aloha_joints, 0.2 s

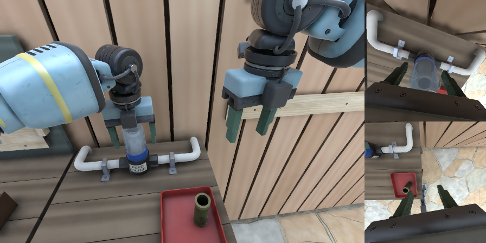R joints 157 51 -95 114 -64 99 -116, 446 -233 974, 0 0 -100, 0 -100 0, 60. L joints 136 -1 -93 55 -80 93 -131, 611 -21 870, 0 0 -100, -12 -99 0, 85. Torso joints 264. Base. Camera 240 -28 1181, 77 -26 -58, -32 -95 0
[2.371, -0.016, -1.629, 0.961, -1.392, 1.622, -2.285, 0.77, 2.741, 0.890, -1.665, 1.982, -1.122, 1.732, -2.027, 0.55, 0.264, 0.000, 0.000, 0.000]

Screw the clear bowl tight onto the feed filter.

[2.409, -0.028, -1.608, 0.928, -1.374, 1.664, -2.302, 0.77, 2.741, 0.890, -1.664, 1.982, -1.122, 1.732, -2.027, 0.55, 0.264, 0.000, 0.000, 0.000]
